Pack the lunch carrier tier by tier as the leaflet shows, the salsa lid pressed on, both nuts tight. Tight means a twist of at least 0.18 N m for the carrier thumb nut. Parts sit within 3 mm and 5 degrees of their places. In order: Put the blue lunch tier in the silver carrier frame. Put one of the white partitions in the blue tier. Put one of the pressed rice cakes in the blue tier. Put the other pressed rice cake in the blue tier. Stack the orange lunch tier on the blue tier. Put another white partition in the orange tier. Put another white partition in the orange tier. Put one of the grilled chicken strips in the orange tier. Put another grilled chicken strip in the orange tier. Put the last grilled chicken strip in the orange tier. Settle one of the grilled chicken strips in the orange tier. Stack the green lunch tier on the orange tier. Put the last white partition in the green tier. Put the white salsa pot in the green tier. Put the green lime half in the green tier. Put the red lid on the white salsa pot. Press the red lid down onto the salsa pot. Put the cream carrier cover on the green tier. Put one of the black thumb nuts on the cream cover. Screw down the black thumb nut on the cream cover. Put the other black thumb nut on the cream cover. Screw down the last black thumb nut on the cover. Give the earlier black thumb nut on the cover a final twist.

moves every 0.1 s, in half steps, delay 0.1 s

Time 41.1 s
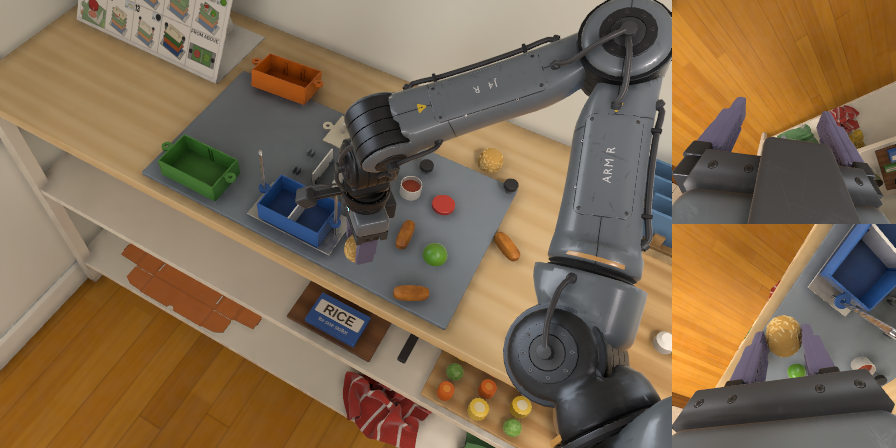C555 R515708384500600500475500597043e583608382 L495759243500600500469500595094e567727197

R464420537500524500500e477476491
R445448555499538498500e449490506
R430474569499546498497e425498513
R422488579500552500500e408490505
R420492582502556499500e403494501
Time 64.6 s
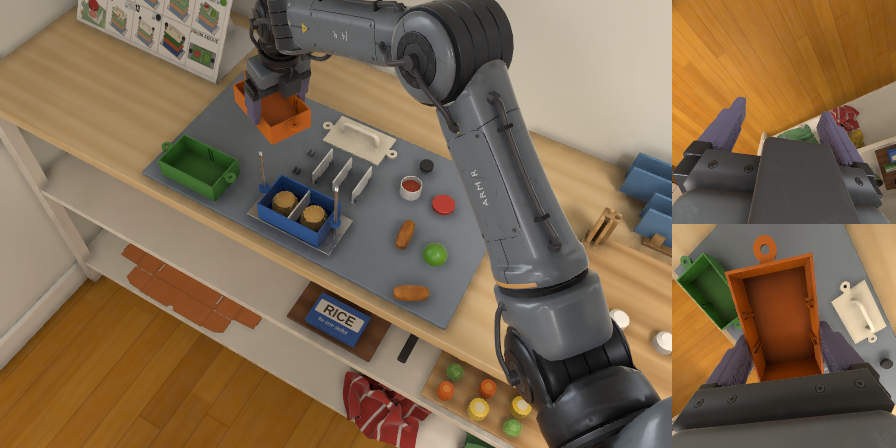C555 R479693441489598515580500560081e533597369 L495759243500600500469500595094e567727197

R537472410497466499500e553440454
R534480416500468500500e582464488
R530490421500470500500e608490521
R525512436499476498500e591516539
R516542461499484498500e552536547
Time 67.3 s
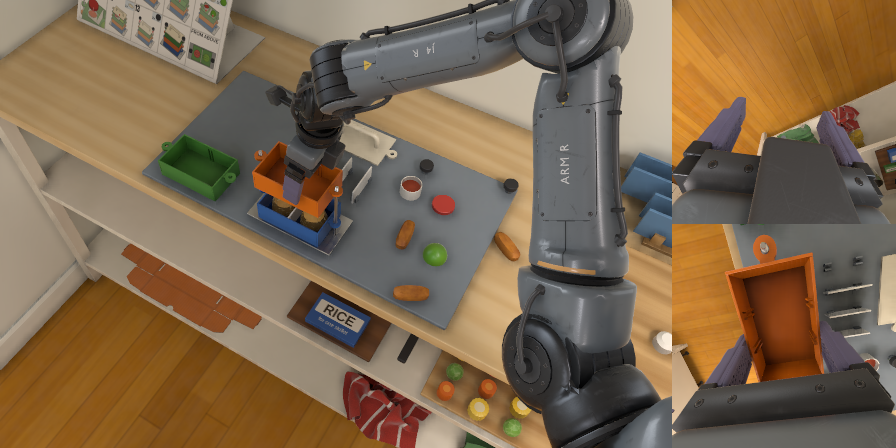C555 R492704411485598509550500586081e560594375 L495759243500600500469500595094e567727197

R500552500
R500544500
R498530501
R500514500
hold
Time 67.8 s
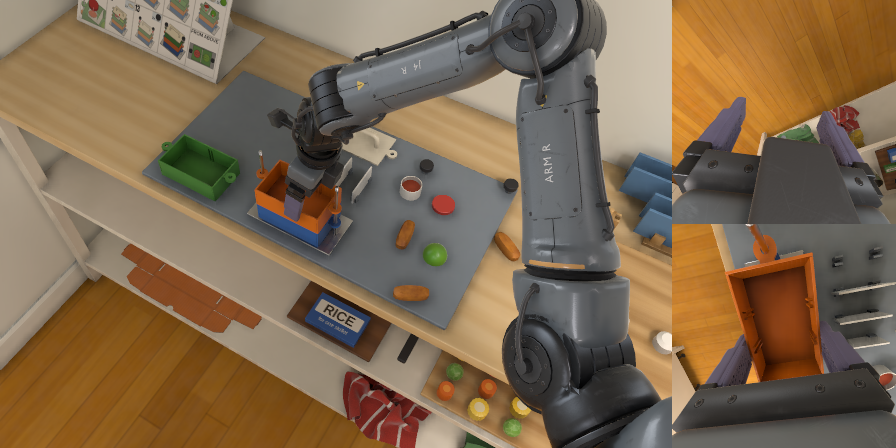C555 R491716411485598509550500586081e557600379 L495759243500600500469500595094e567727197

hold
R500502500500500500513
hold
hold
hold
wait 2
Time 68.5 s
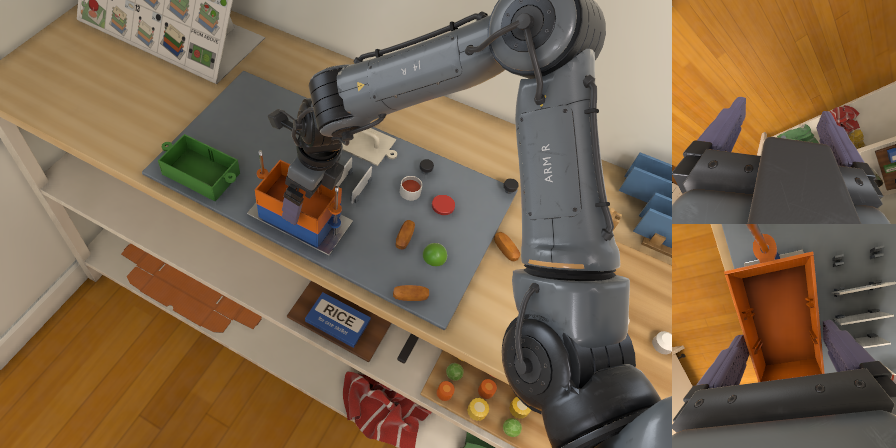C555 R492716411485598509550500586094e557600379 L495759243500600500469500595094e567727197

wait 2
R500496500 L500496500
R500486500e502486499 L500486500e500486500
R500472500e500470500 L500472500e500470500
R500458500e500460500 L500460500e500460500
R500450500e503454498 L500452500e499458498
R500448500e502454496 L500448500e496458498
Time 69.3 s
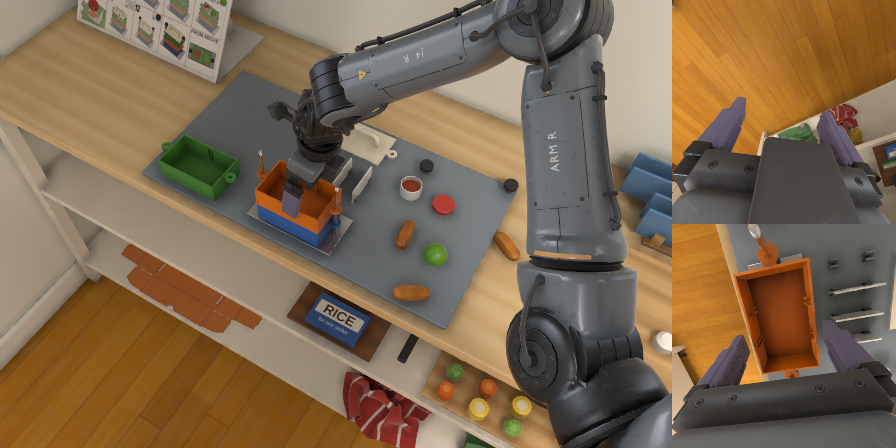C555 R492710411485598509551500586094e557594379 L495753243500600500469500595094e567721197

R500456500e501458497 L500456500e497460499
R500462500e500462500 L500462500e500462500
R500464500e498462501 L500464500e500462500
R500464500e498462501 L500464500e501462502
R500464500e501462502 L500462500e501460502
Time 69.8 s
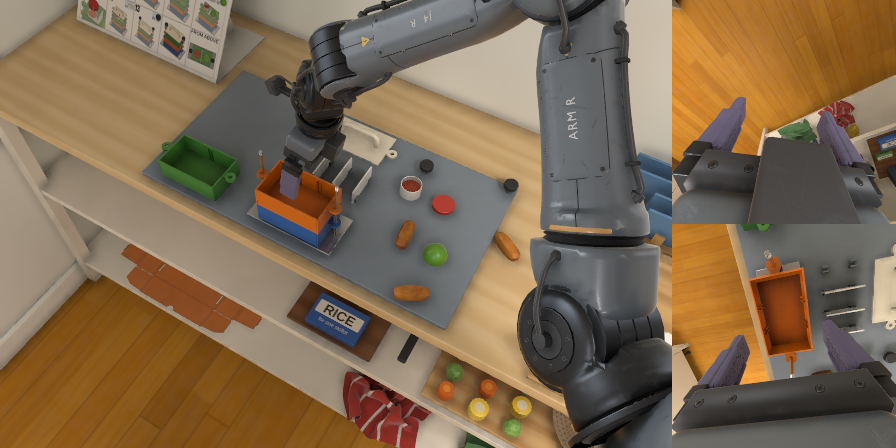C555 R492697411485598509550500586094e557582378 L495741243500600500468500595094e566710197

R500462500e501462502 L500462500e500460500
R500460500e500460500 L500460500e500460500
R500466500e498462501 L500466500e503462501
R500478500e496472505 L500478500e505468504
hold
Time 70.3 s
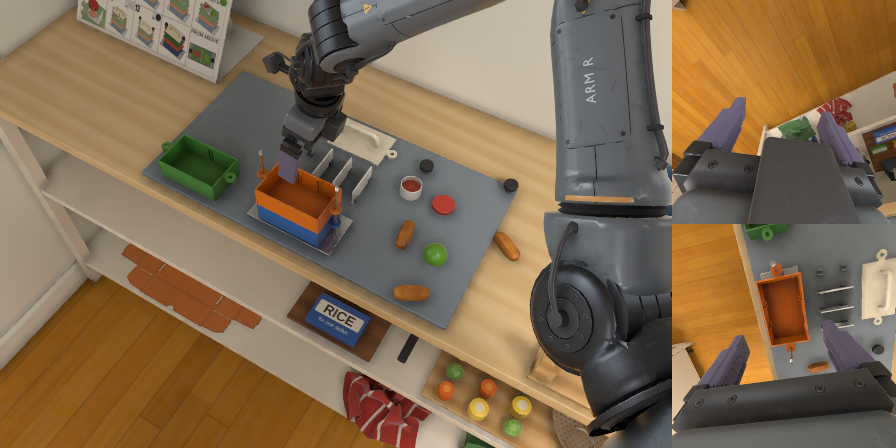C555 R492687411485598509550500586094e557572379 L495730243500600500469500595094e566699197

R500500500
hold
hold
hold
R502508511500514500460
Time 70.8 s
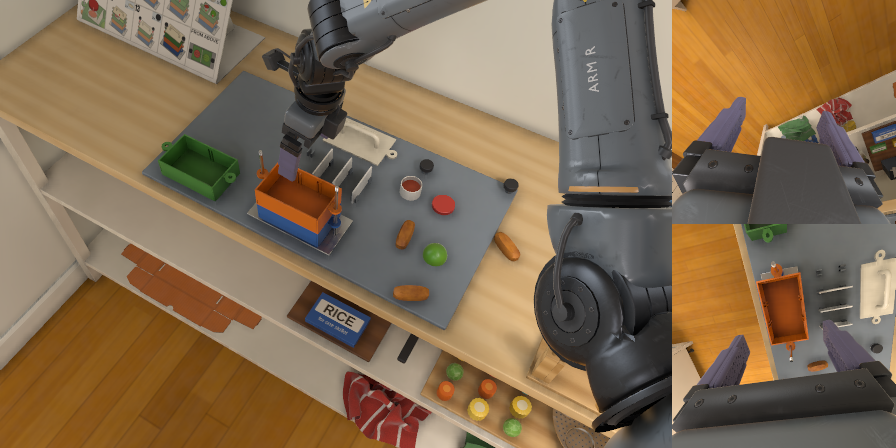C555 R492686411485598509550500586094e557570379 L495729243500600500469500595094e567697197

R507520522499532498460 L500500500
R510532534497550495460
R510542546494564494500
R512550552492574495460
R514552555492582495460
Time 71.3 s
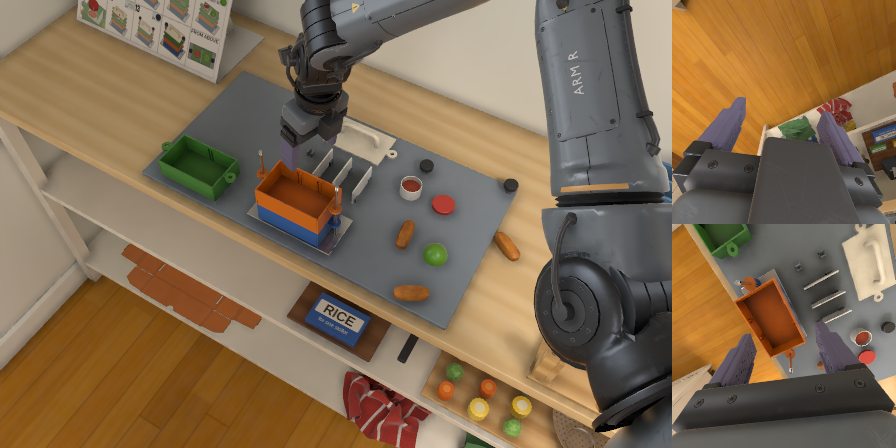C555 R493693419491599510578500562069e553577383 L495729243500600500469500595094e567697197

R515554557492584495472
R514554555492584498500
R513554553493582500500
R512552552493578500500
R508544542494564502500
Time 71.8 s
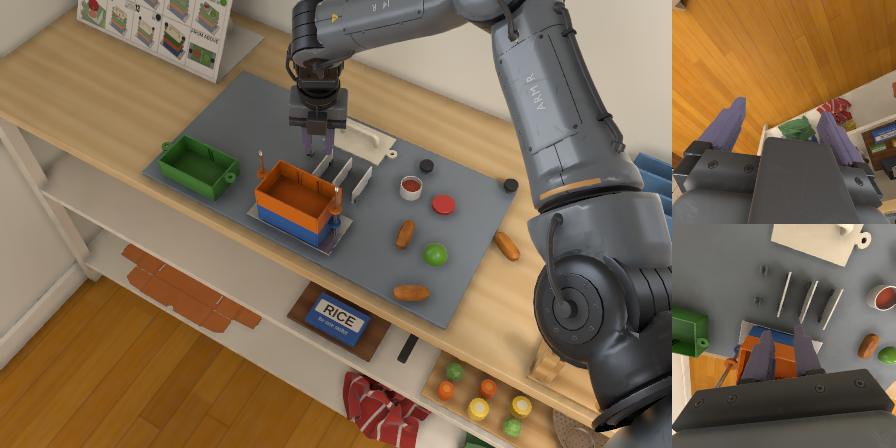C555 R497708434500600505599500487026e546596390 L495729243500600500469500595094e567697197

R506534532495548503500
R503532519497528502500
R500530507500512500500
R500518500
hold
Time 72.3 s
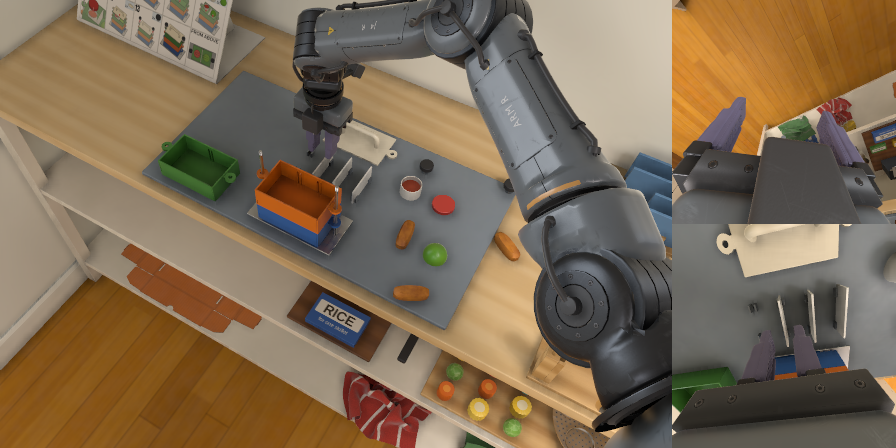C555 R499719442500600500586500449026e542608392 L495729243500600500469500595094e567697197

hold
hold
R498520501
R498542501
R500546500
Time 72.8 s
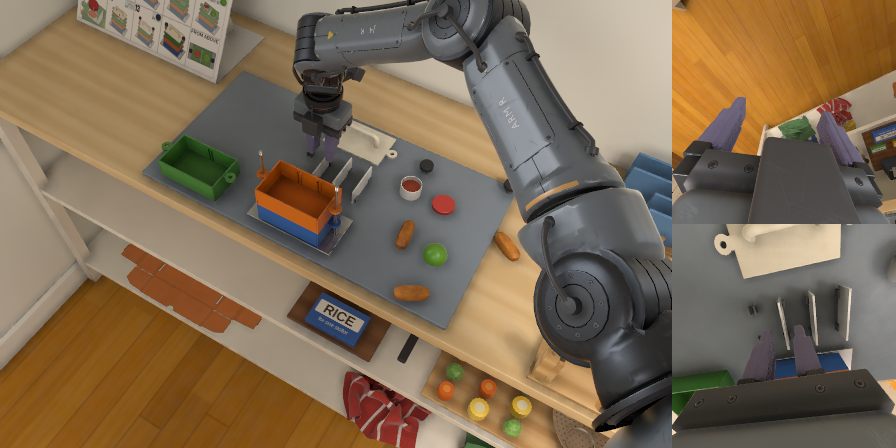C555 R499721442500600500586500449026e541610392 L495729243500600500469500595094e567697197

R501538502500498500500
R501522502
R500508500501500502500
hold
R500498500500500500474
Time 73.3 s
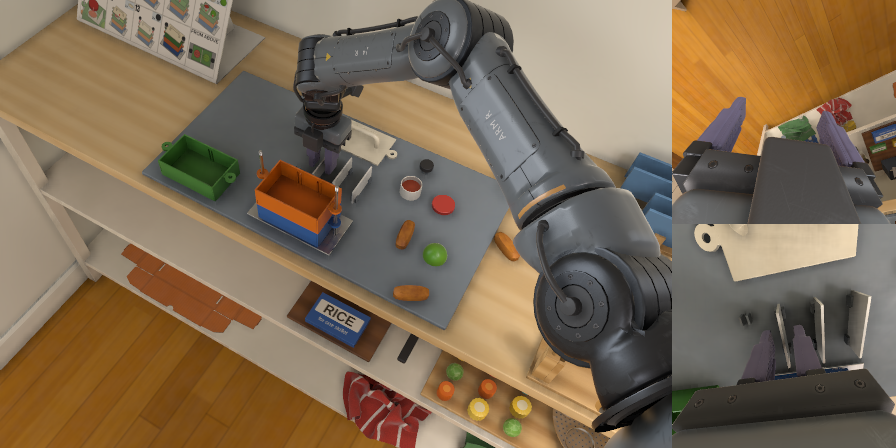C555 R499729442500600500586500450026e539615392 L495729243500600500469500595094e567697197

hold
hold
hold
hold
hold
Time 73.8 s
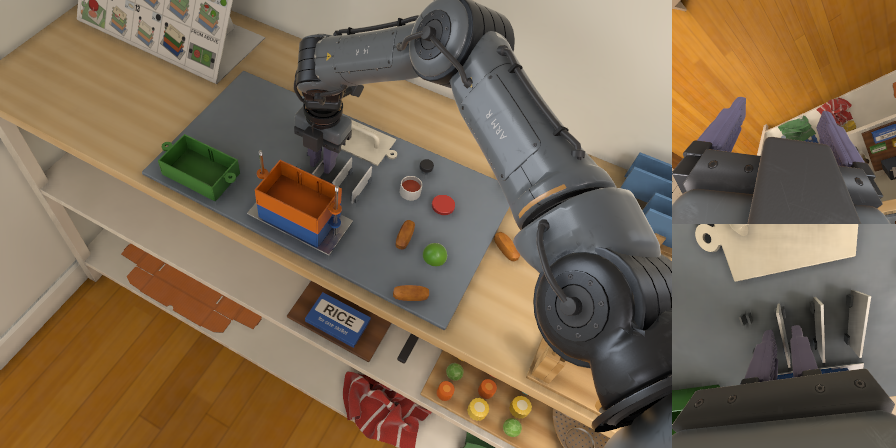C555 R499729442500600500586500450014e539615392 L495729243500600500469500595094e567697197

hold
hold
hold
hold
R500482500
R500458500
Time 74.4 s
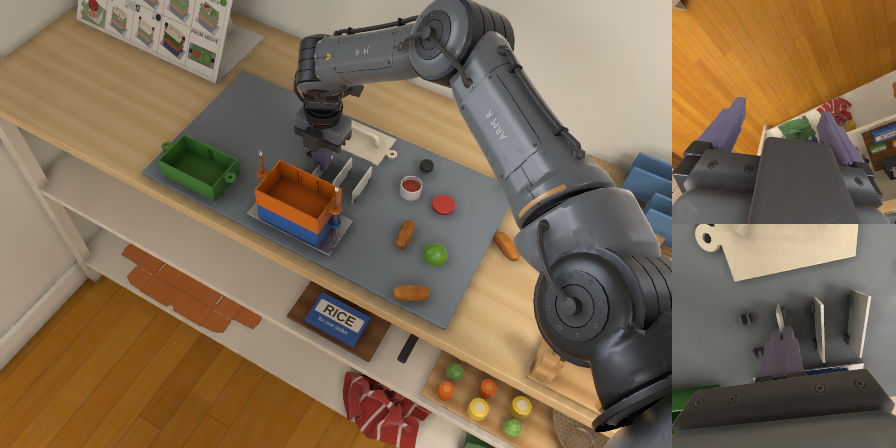C555 R499729442500600500586500450002e539615392 L495729243500600500469500595094e567697197

R498432501
R498414497
R492410484498500501500
R481418467496500500500
R468438442494500502500
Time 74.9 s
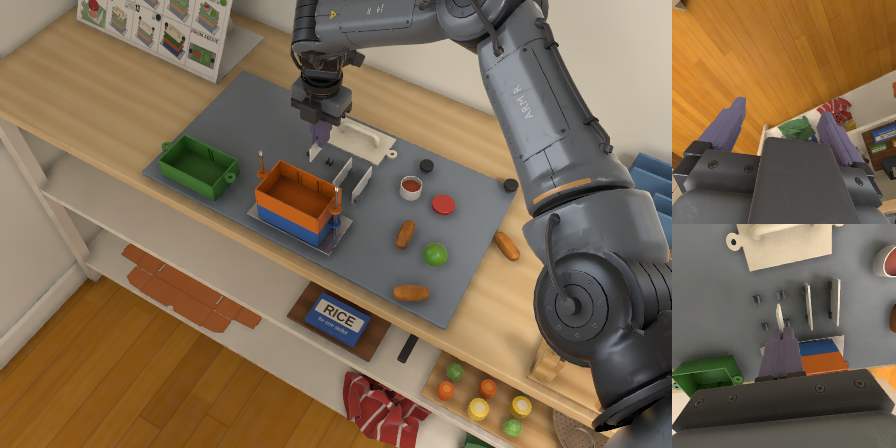C555 R497708439499600500586501450002e545602391 L495729243500600500469500595094e567697197

R459458424492500503500
R455470419492500503500
R457478425493500504500
R465496442493500504500
R477514460
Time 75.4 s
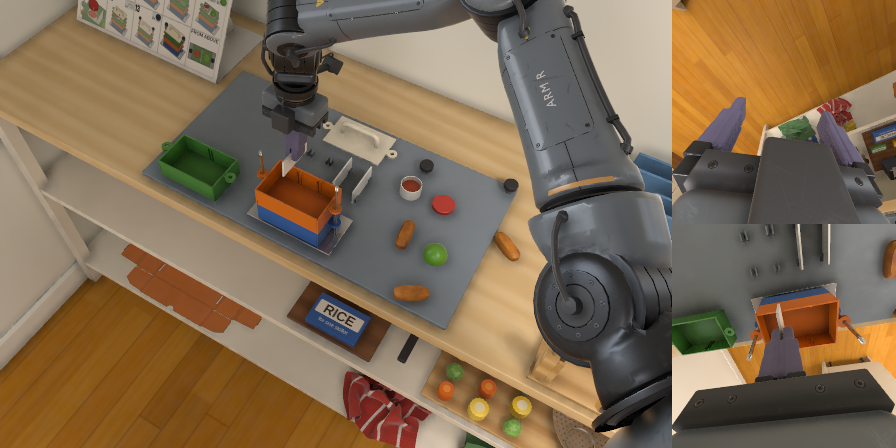C555 R486698420496600494586501450002e548595390 L495729243500600500469500595094e567697197

R489528479
R496530493
R500520500
hold
hold
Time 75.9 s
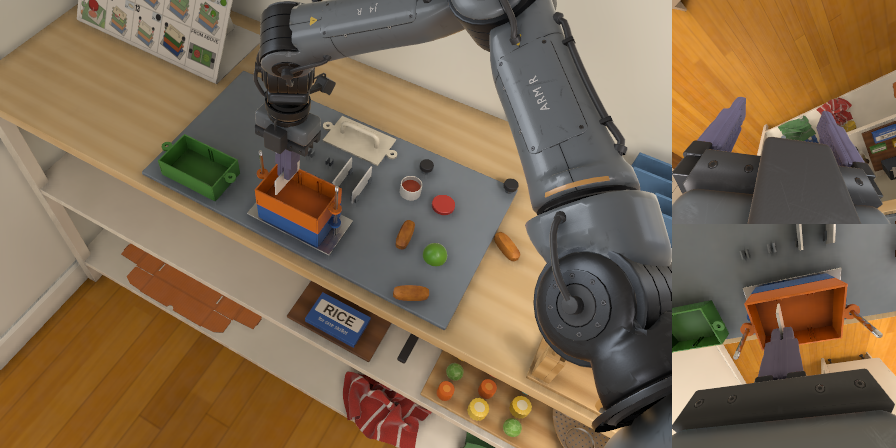C555 R484704416496600493586500450002e547598391 L495729243500600500469500595094e567697197

hold
R500502500
R498504501498502501500
R499508503
R501510502
R503510501
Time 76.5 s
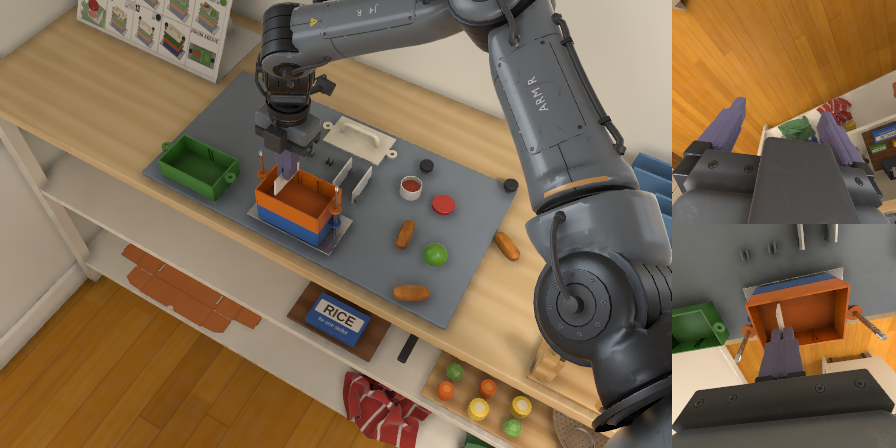C555 R484705416495600492586500449002e546599391 L495729243500600500469500595094e567697197

R502506503
R500504504502500499500
R501506502505500497500
R500508500508500495500
R499510498508500495500
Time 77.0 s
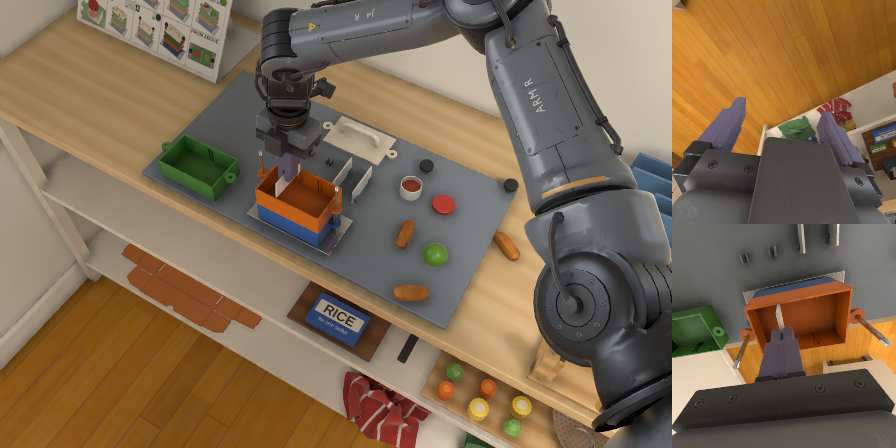C555 R484707417497600495586500449002e546600391 L495729243500600500469500595094e567697197

R499510498508500495500
R499508498
R498510497
R498512497
R499512498
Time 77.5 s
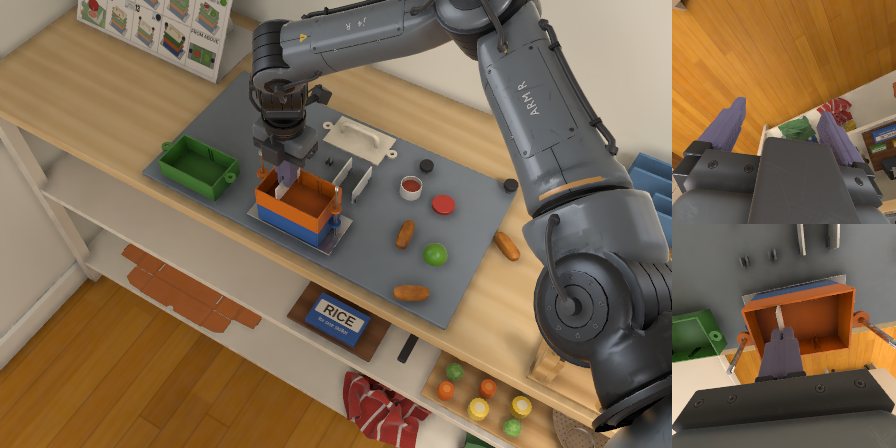C555 R484710416500600499586500449002e543601391 L495729243500600500469500595094e567697197

R500510500
R501510502
R501512502
R500512500
R500510500
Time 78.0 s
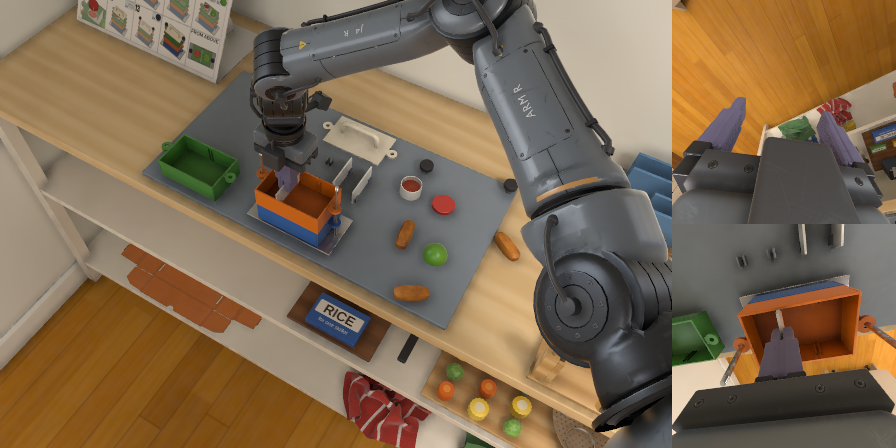C555 R484713416500600499586500449002e543603391 L495729243500600500469500595094e567697197

R500510500
R500510500
R500510500
R500506500
hold
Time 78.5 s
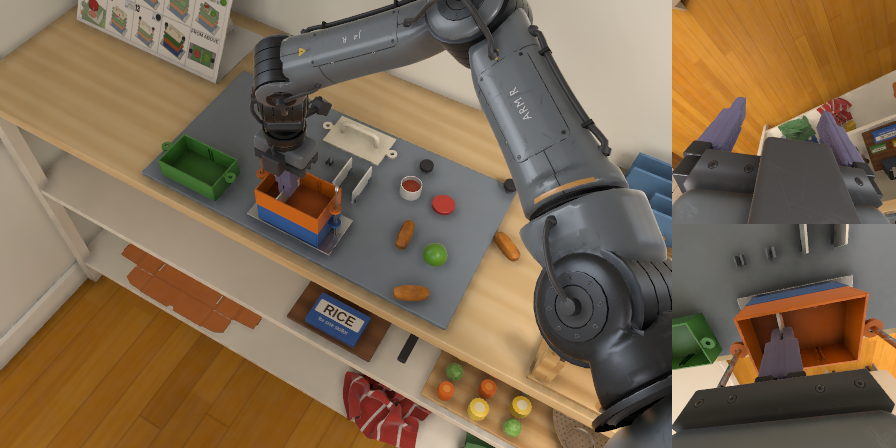C555 R484716416500600499586500449002e542605391 L495729243500600500469500595094e567697197

hold
R500502500500500500512
hold
hold
hold
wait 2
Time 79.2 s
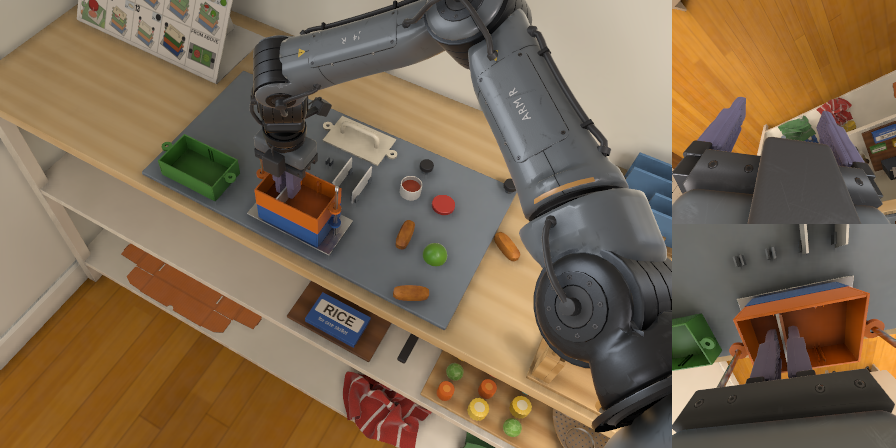C555 R484716416500600499586500449014e542605391 L495729243500600500469500595094e567697197

R500492500
R500472500
R502456503500500500512
R512454511e522476500
R530466524e526476500
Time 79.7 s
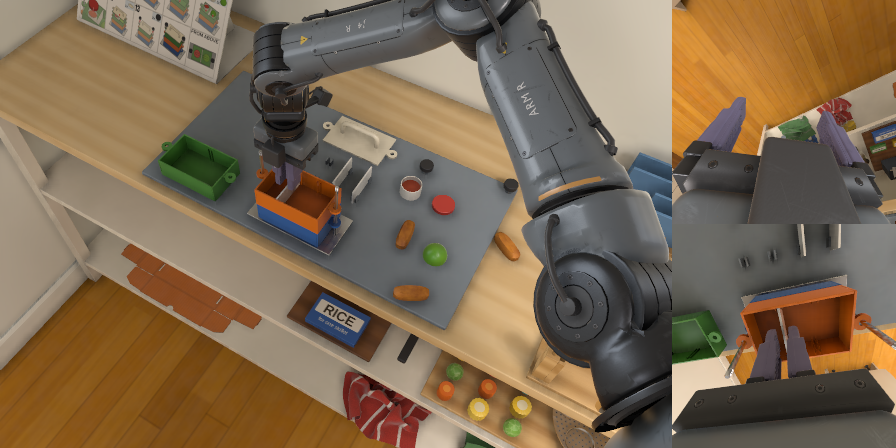C555 R484709417500600500586500449014e543602391 L495729243500600500469500595094e567697197

R548492538e526480500
R564514552
R576522563
R577526565
R561530551
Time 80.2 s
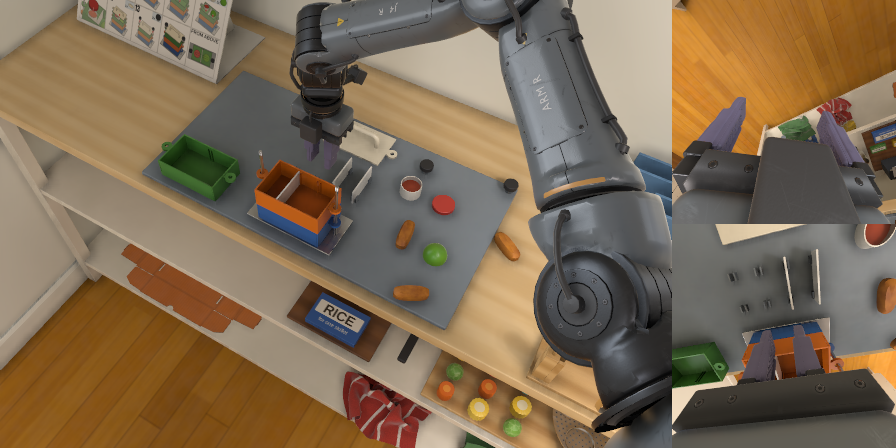C555 R501710430500600499586500449026e550597391 L495729243500600500469500595094e567697197

R540536533
R519540514
R507534503502498499500
R500518500
hold
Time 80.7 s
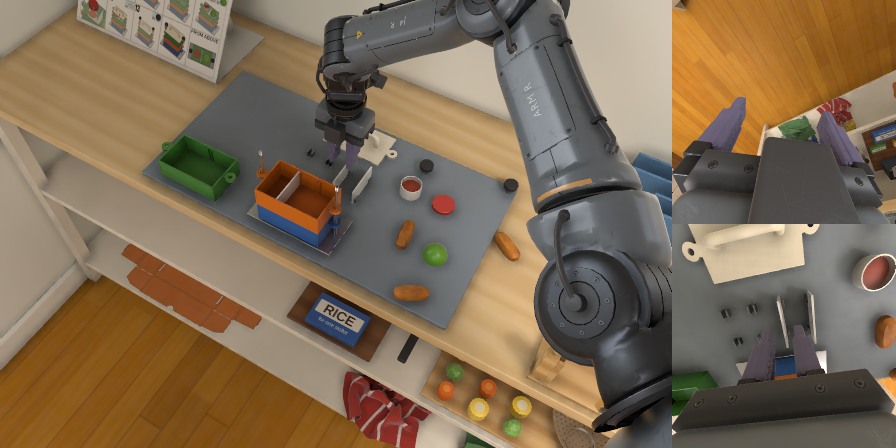C555 R508719436500600500586500450026e550601392 L495729243500600500469500595094e567697197

R500500500
hold
R500506500
R499524503
R501542502
R500546500
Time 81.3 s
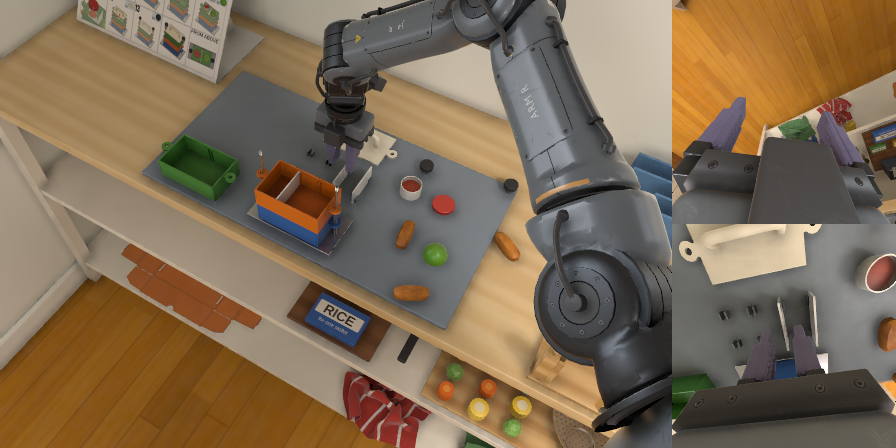C555 R508721436500600500586500450026e549603392 L495729243500600500469500595094e567697197

R500536500501500502500
R500518500
hold
R498500501
R498500501500500500474
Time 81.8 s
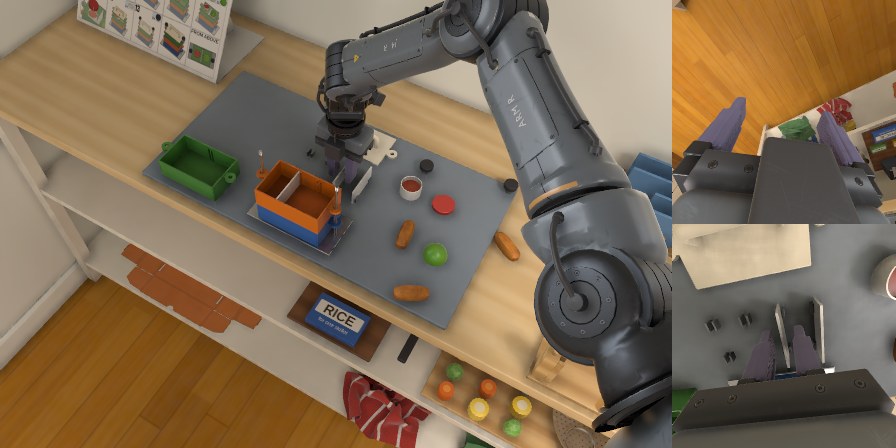C555 R508729436500600500586500450026e547608393 L495729243500600500469500595094e567697197

hold
hold
hold
hold
hold
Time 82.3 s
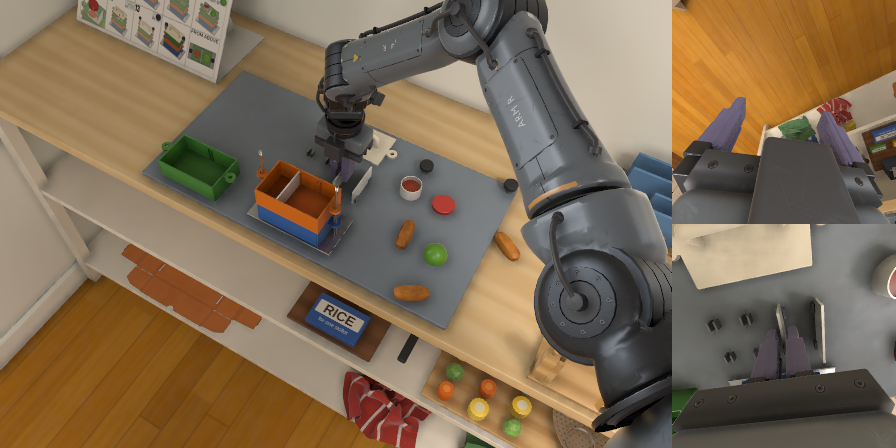C555 R508729437500600500586500450005e546608393 L495729243500600500469500595094e567697197

hold
hold
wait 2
R500480500
R502458499
R500432500
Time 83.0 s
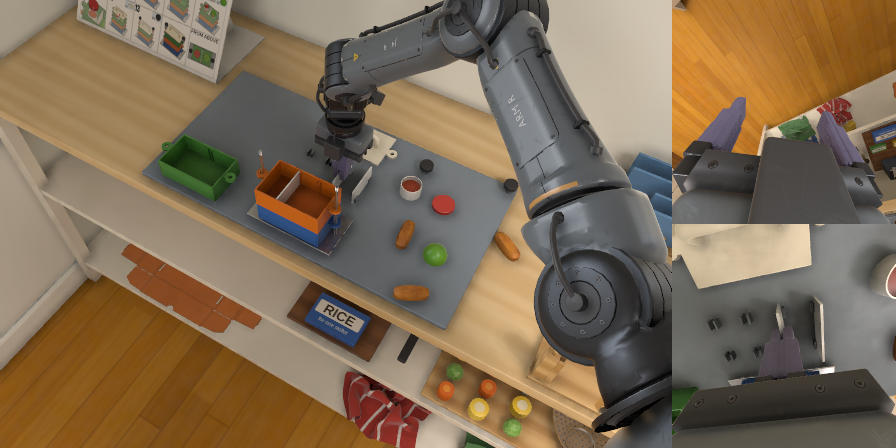C555 R508728436500600500586500450002e547606393 L495729242500600500469500595094e567697197

R498414497
R489412483497500499500
R480420465496500500500
R468438442494500502500
R457456425493500504500
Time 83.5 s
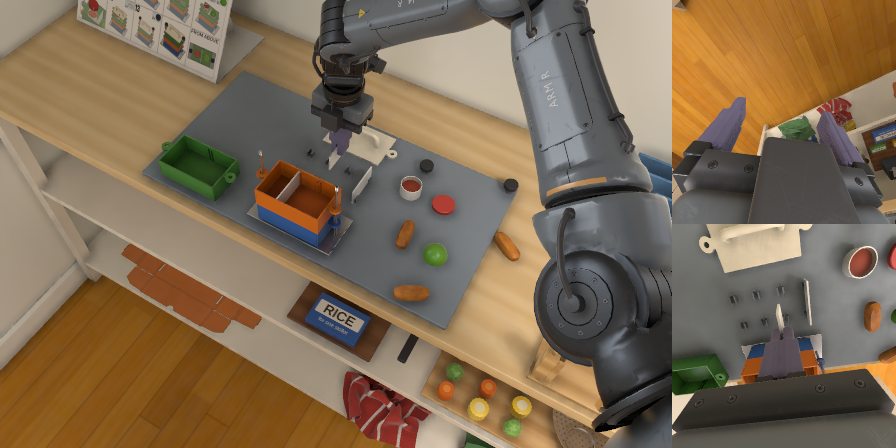C555 R506706433499600499586500450002e554593390 L495729243500600500469500595094e567697197

R452470422493500504500
R455478427492500503500e506500501
R466496443492500503500
R475514461
R489528479
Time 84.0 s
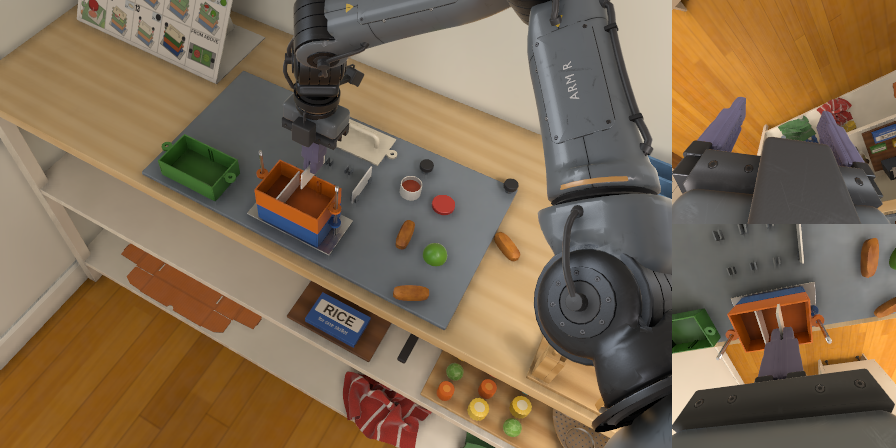C555 R494698413496600493586500450002e556590390 L495729243500600500469500595094e567697197

R496530493
R500520500
hold
hold
hold
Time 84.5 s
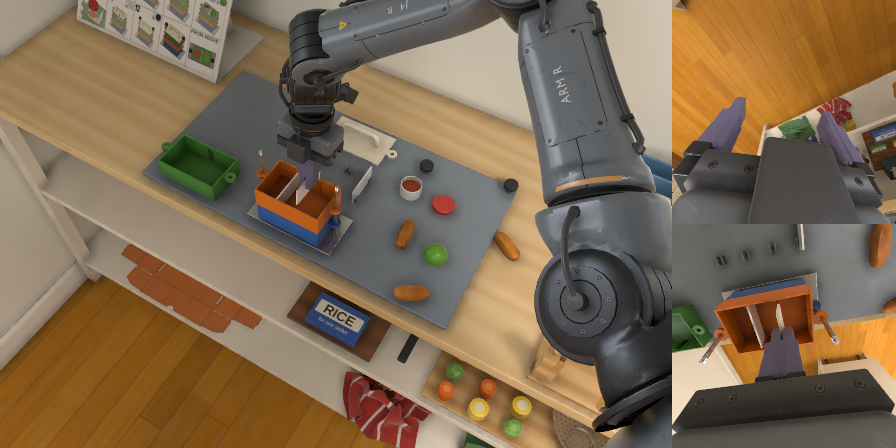C555 R493704411496600493586500450002e555593390 L495729243500600500469500595094e567697197

R498502501498500501500
R498506501498502501500
R500510500
R500510500
R501508502
R502506506
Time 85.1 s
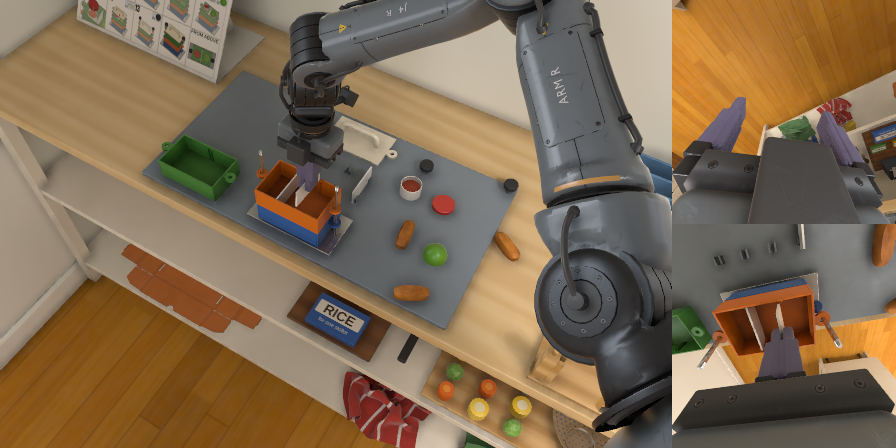C555 R493705411495600492586500449002e554594391 L495729243500600500469500595094e567697197

R502504506502500499500
R501506502505500497500
R500508500509500496500
R501508497509500496500
R501508497507500496500
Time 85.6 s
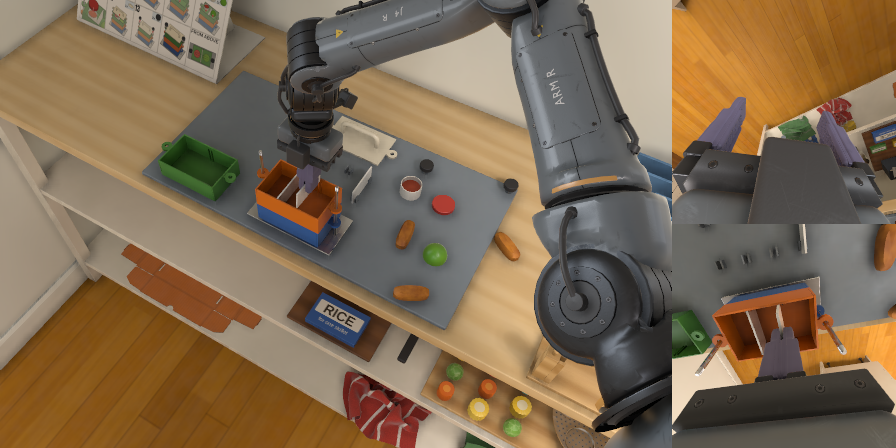C555 R493707411497600496586501449002e553594391 L495729243500600500469500595094e567697197

R498510497505500497500
R496512498
R497512499
R500510500
R500510500
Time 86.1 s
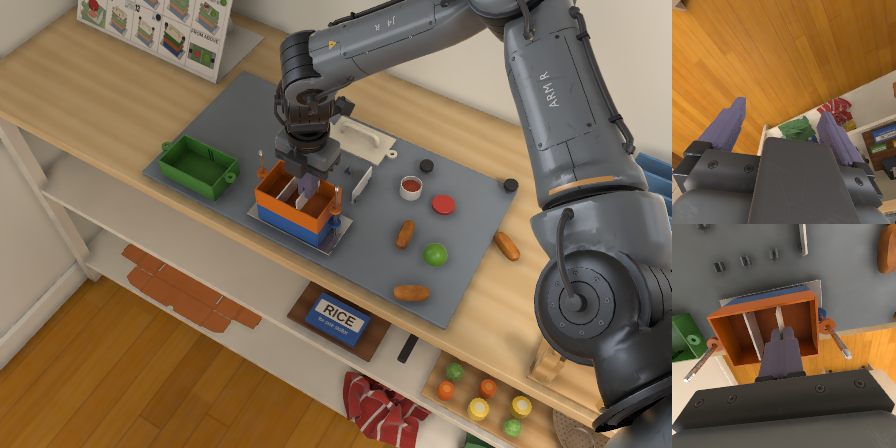C555 R493710411499600500586501449002e551596391 L495729243500600500469500595094e567697197

R500510500
R500510500
R500512500
R500512500
R500510500
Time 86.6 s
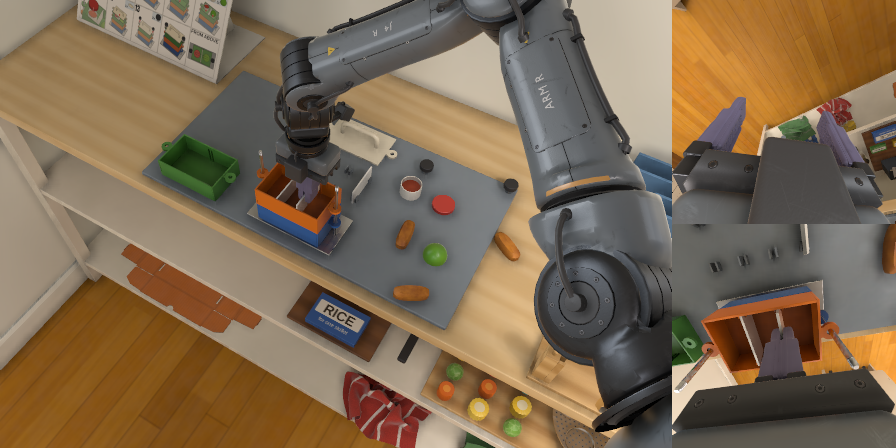C555 R493713411499600500586501449002e550597391 L495729243500600500469500595094e567697197

R500510500
R500510500
hold
hold
R499502498500500500512
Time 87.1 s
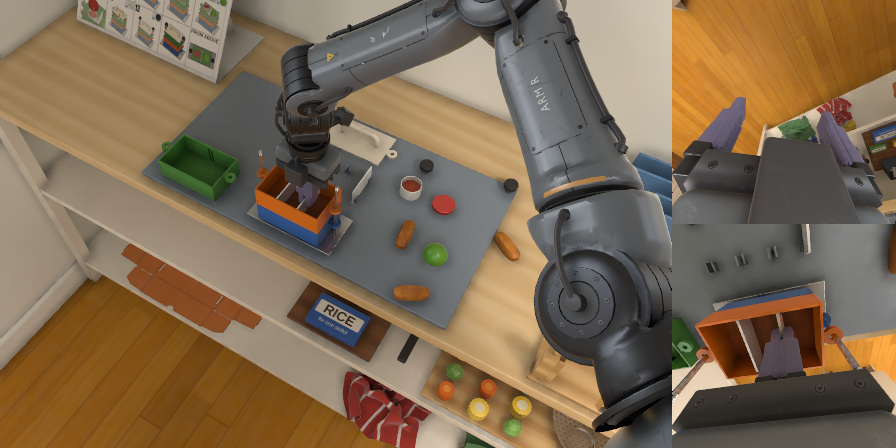C555 R493716411499600500586501449002e549599391 L495729243500600500469500595094e567697197

hold
hold
hold
hold
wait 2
R499486503
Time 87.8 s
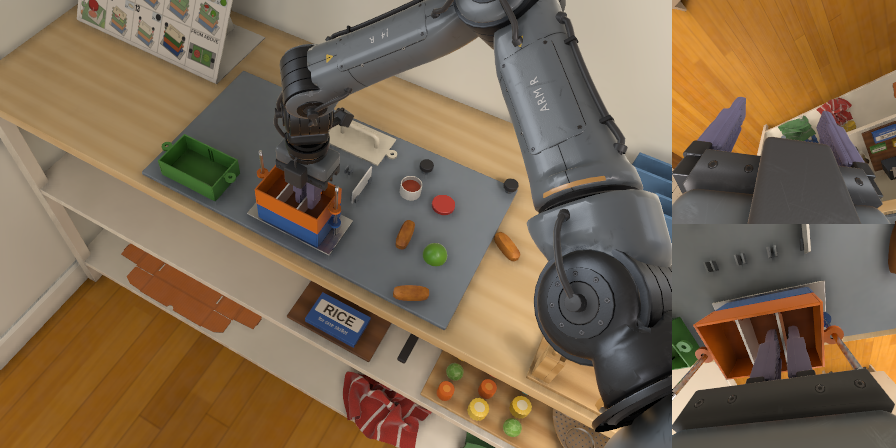C555 R493716411499600500586501449014e549599391 L495729243500600500469500595094e567697197

R501466502
R500444500
R500424500500500500524
R513420499
R530428495499498498500
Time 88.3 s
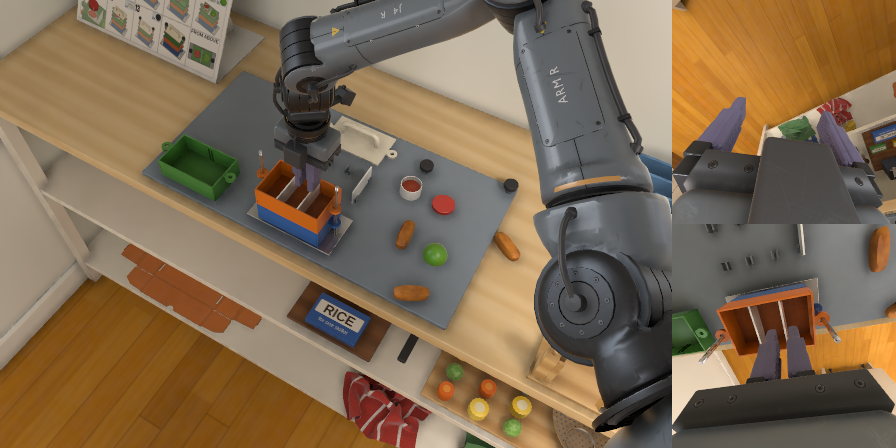C555 R493702411499600500586501449014e553593390 L495729243500600500469500595094e567697197

R551456491499496498500
R571488488500494500500
R587510484500492500500
R602520485500492500500
R605526482498492501500e567482483
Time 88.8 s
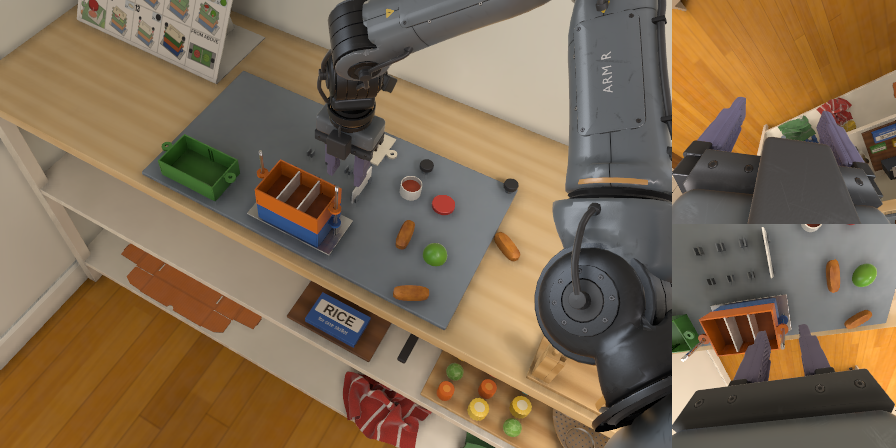C555 R512695407499600500589501454038e567581386 L495729243500600500469500595094e567697197

R602528482499492498500e563488483
R588542486499492498500
R569558489500494500500
R542572492
R520578494
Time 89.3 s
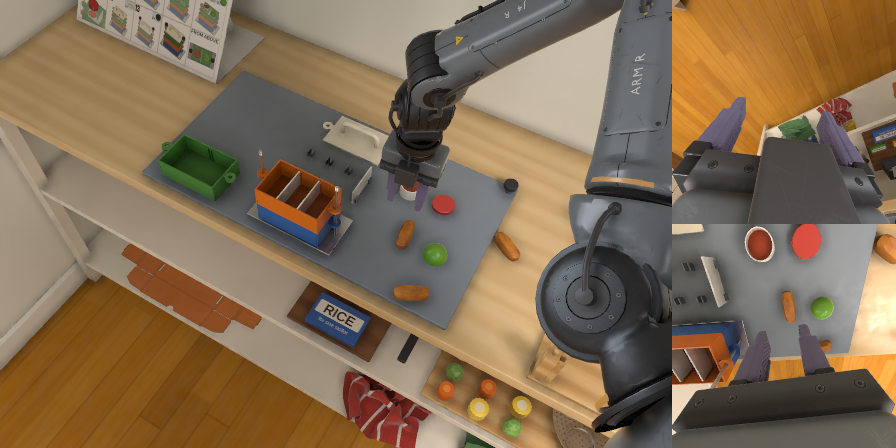C555 R536708403499600500591500459038e581580383 L495729243500600500469500595094e567697197

R506566498
R501546502
R498526501
hold
R500500500
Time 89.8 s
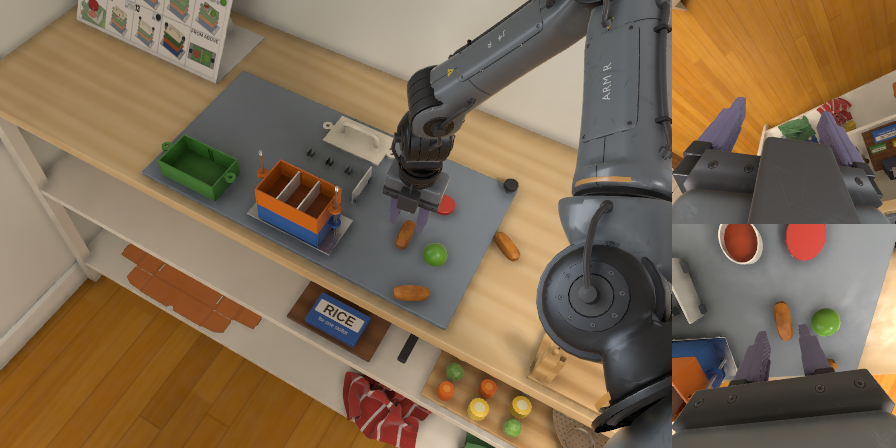C555 R537722403500600500591500459038e576589388 L495729243500600500469500595094e567697197

hold
hold
R501514502
R500536504
R501544502
R500540500
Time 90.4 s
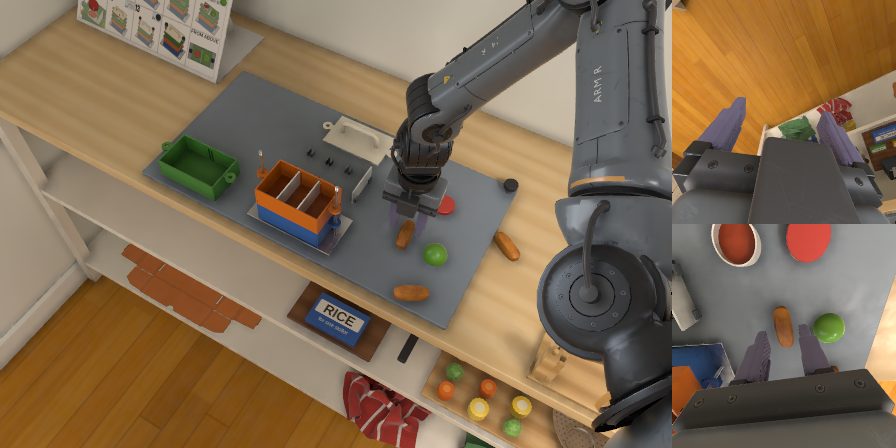C555 R537727404500600500591500459038e574591390 L495729243500600500469500595094e567697197

R500526500
hold
R500502500
R500500500500498500480
hold
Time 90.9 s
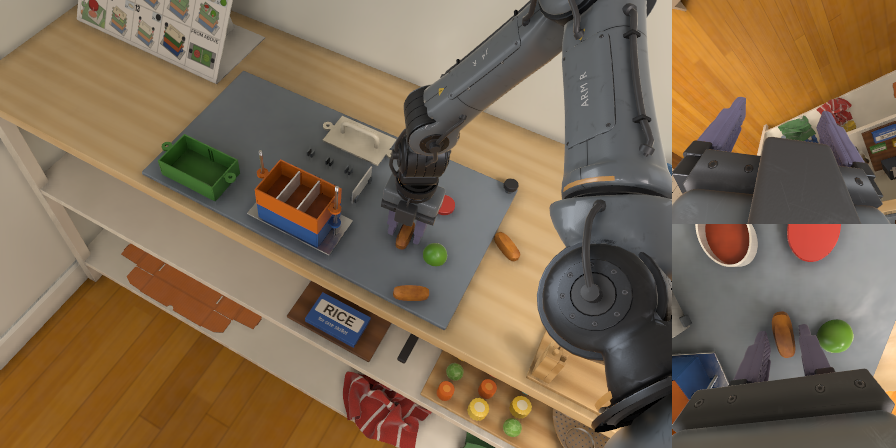C555 R537731404499600500591500460038e571595391 L495729243500600500469500595094e567697197

hold
hold
hold
hold
hold
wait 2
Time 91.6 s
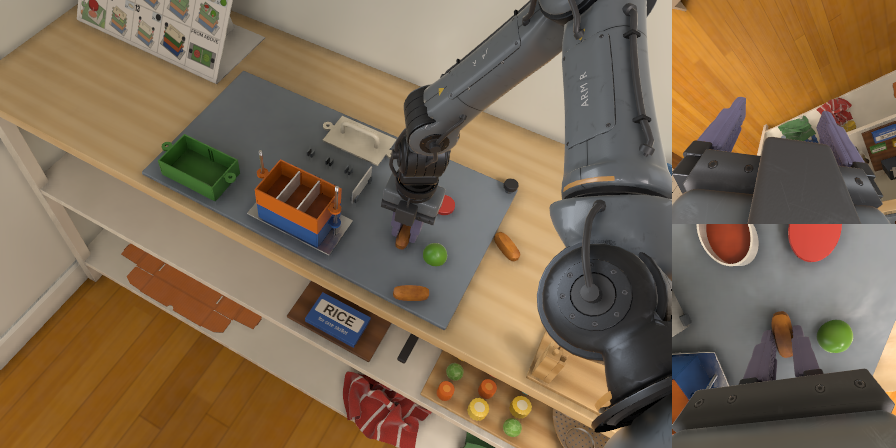C555 R537731404500600500592500460023e571595391 L495729243500600500469500595094e567697197

hold
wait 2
R500482500
R500458500e524474489
R501430502e537458481
R500408500499502498500e541442471
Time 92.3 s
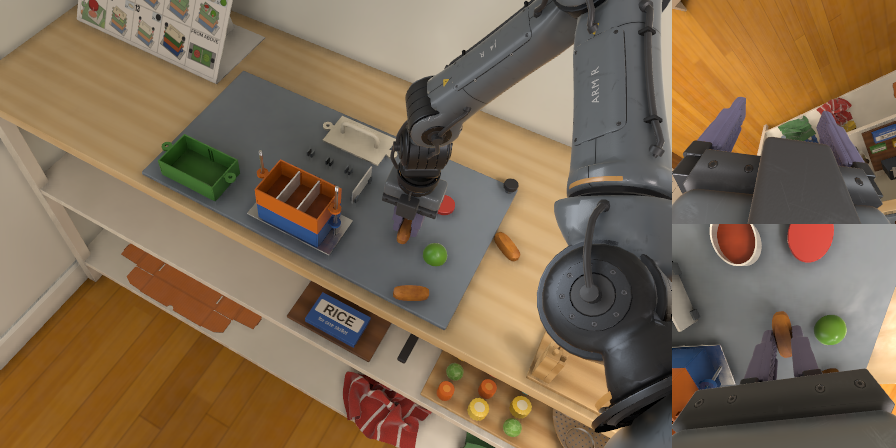C555 R537725404499600500592500460022e574592390 L495729243500600500469500595094e567697197

R500394500
R496390500
R482400505500500500500
R463416509500502500500
R436444515
